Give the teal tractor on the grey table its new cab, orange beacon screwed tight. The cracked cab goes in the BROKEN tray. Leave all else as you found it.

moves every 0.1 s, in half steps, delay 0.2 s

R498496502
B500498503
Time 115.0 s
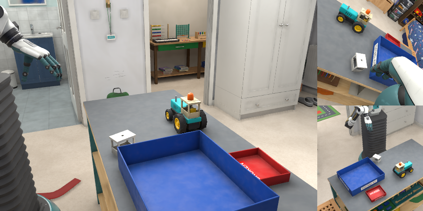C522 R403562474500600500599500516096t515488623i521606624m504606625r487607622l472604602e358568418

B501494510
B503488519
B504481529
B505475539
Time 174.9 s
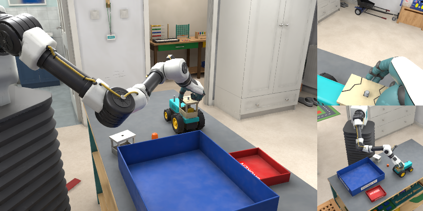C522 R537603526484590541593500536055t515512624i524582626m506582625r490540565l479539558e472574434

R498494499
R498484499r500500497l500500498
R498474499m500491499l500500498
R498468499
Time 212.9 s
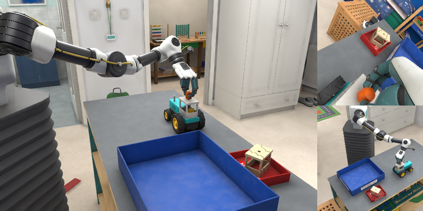C522 R536597527500600500560500420019t514530624i523563625m506564625r490543556l478542551e459556495

R496494499t503515496i499492498m500493498
R496492499500498500500t501506499i500497499m500497499
R496492499501492498500t500499500i500501500m500501500
R496494499501482498500t500497500i500503500m500503500
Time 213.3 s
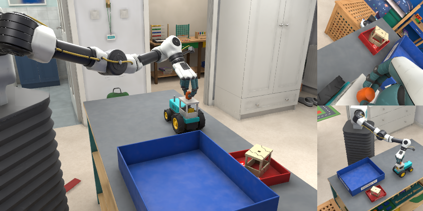C522 R536596527500600500559500419019t515529624i523564625m506564625r490543556l478542551e459554496

R497494497500460500500t499496500i499505500m500505500
R497494497500440500500t500495500i500506500m500506500r500500503l500499501
R495496495500428500500i500504500r500499504l501498505
R495496496500414500500t500498500l500498504
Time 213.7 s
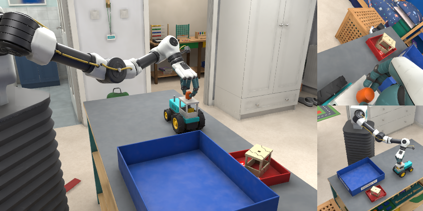C522 R536596527500600500574500433027t515526624i523568625m506567625r490543556l478542551e459561492

R497496497500398500500r500498506l501498506
R499496498500388500500r500499504
R499494498500384500500r500500503l501499504
R496494499500384500500r500500502
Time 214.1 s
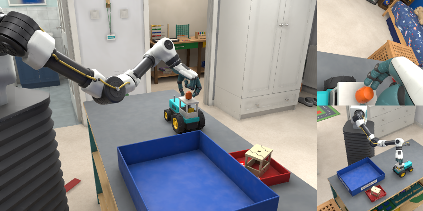C522 R536596527500600499600500501033t515523624i523571625m506571625r490541563l479539557e460577471

R496494499502386501500
R498496499501390502500
R501494498501396502500r500499501
R501496498501404502500
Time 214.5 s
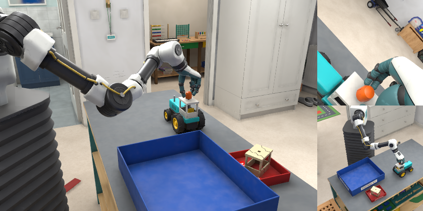C522 R536596526501600499575500567033t515523624i523571625m506571625r490541565l479539559e468576455

R501494498502408501500
R500494500502412501500
R501494498502426501500
R498494499502442501500
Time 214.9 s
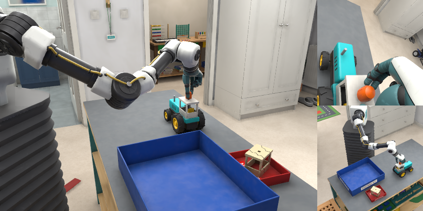C522 R536596526501600499516501599033t515523624i523571625m506571625r490540566l479539559e476567450

R496496499500452500500
R496496499500454500500
R499496498500456500500
R496494499500468500500
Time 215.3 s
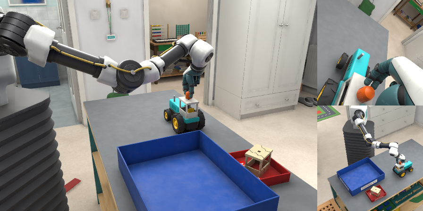C522 R537596526500600500474500597033t515523624i523571625m506571625r490540566l479539559e478559461

hold
hold
hold
hold
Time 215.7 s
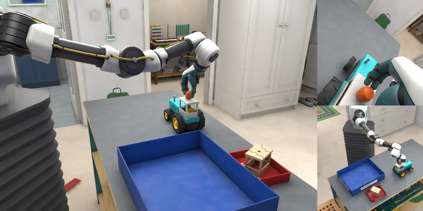C522 R537596527500600500457500590033t515523624i523571625m506571625r490540566l479539559e479549471

R494500498t500502500i500498500m500498500
R494502500t500504500i500495500m500495500
Rt500504500
Rt500504500i500495500m500495500
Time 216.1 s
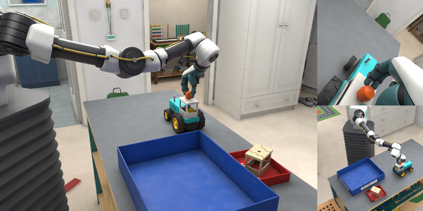C522 R537597527500600500457500590030t515524624i523569625m506569625r490540566l479539559e479549471

R497496497501506498500t500504500i500495500m500495500
R495498496500518500500
R495498496500536500500t500504499i500498499m500499499
R495498496500550500500t502512497i499495498m500496498r500500498l500501498
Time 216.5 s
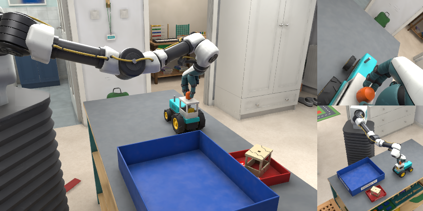C522 R537597527500600500462500593022t515527624i524564626m506564625r490540566l479539559e479552469

R495498496500556500500t503520494i499492497m500493496r500500497
R494498498500562500500i498491497m500492497l501500497
R494498500500572500500t503520494i498489497m500490496r500500497l501500497
R494498500501582498500r500500497
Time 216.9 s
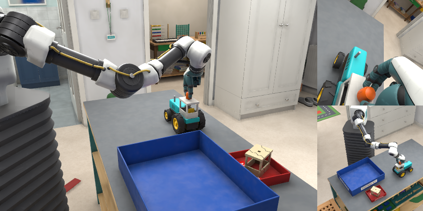C522 R537597526500600499500501600019t514530624i524564625m506564625r490540563l479539557e477563455

R494498500502590499500t504519494l500500498
R494498500502596501500r500500497l500500498
R496498501500602500500
R496498501500608500500r500501497l500501498
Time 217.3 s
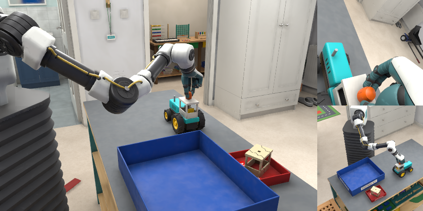C522 R536597526500600500551500586019t514530624i523564625m507564624r491540561l479539555e474570448

R497498503500614500500
R498498501498616499500
R498498501498616499500m499491497r499501499l500501499
R498498501498614499500
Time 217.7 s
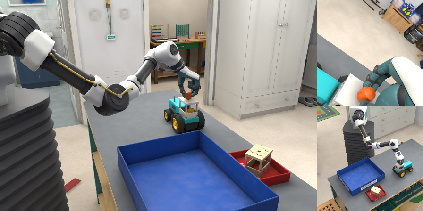C522 R536597527500600501596500527019t515529624i523563625m507563624r491541558l479540552e464578460

R498498501498608499500
R496496501498590499500i499490497r500501499l500501499
R496496501498574501500
R498498499499564502500
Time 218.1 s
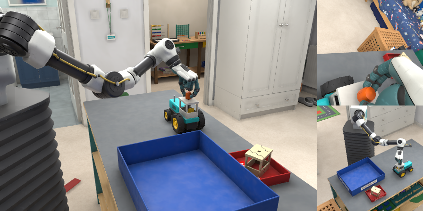C522 R536598527501600501584500445018t515529624i523563625m506563625r490542557l478541551e458569486

R496496499500552500500
R496496499498528499500
hold
R496496499500500500500
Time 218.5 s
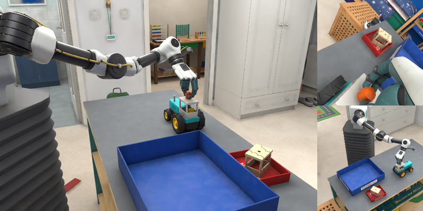C522 R536598527500600500561500420018t515529624i524563625m506563625r490542556l478542551e459557494

hold
hold
R497494497t502517495i499492498m500493498
R497490497t501507498i499496499m500497499
R497490497500492500500t500499500i500501500m500501500
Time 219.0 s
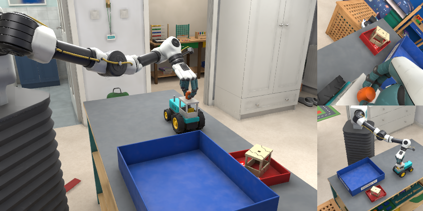C522 R536598527500600500560500420018t515529624i524563625m506563625r490542556l478542551e459555495

R496490499500482500500t500497500i500502500m500503500
R497492497500460500500t500496500i500504500m500505500
R497494497500440500500t500495500i500506500m500506500r500500503l500499503
R495498496500430500500r500499504
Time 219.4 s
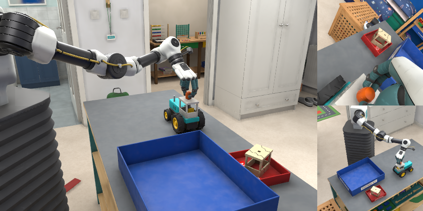C522 R536597527500600499564500423023t515527624i524565626m506565625r490542556l478542551e459558494

R497496497502414501500t500498500r500497504l501498506
R497496497502398501500i500501500r500499505l500499503
R497496497500386500500l500500503
R497496497500386500500r500500504l500500502
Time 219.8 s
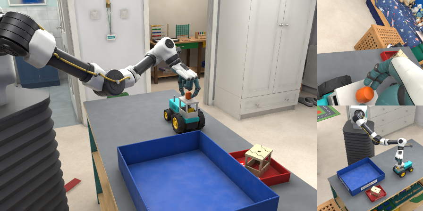C522 R536597527500600500596500472033t515523624i524571626m506571625r490540560l478540555e459575476

R499496498500386500500r500500502
R498494499502384501500r500500502
R498494499502392501500r500500502l500500501
R498494499502398501500
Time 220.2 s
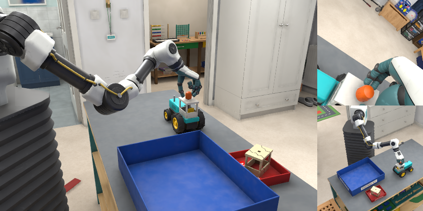C522 R536597526500600499586500551033t515523624i524571626m506571625r490540565l478540558e468576455

R499496498501406502500
R501494498501410502500l501499501
R502494499501412502500
R500496500502426501500
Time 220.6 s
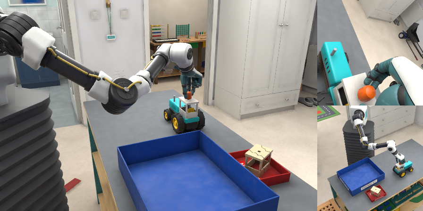C522 R536597526501600499539501592033t515523624i524571626m506571625r490540566l478540559e474570449

R498496499502442501500
R496496499500452500500
R498494499500454500500
R499494498500456500500
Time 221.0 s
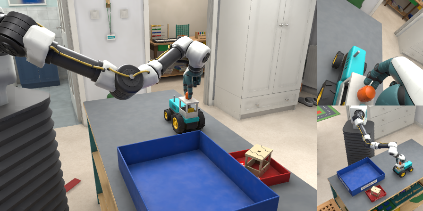C522 R537597527500600500483500599033t515523624i524571626m506571625r490540566l479539559e478559461

R494496498500468500500
hold
R495496496499496498500
hold
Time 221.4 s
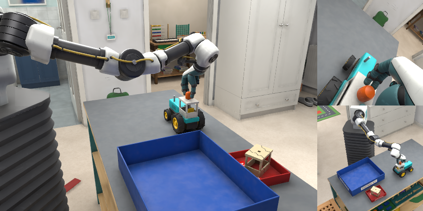C522 R537597527499600500458500591033t515523624i524571626m506571625r490540566l479539559e479550471

hold
R494498500t500502500i500497500m500498500
Rt500504500i500494500m500495500
R494498500t500504500i500494500
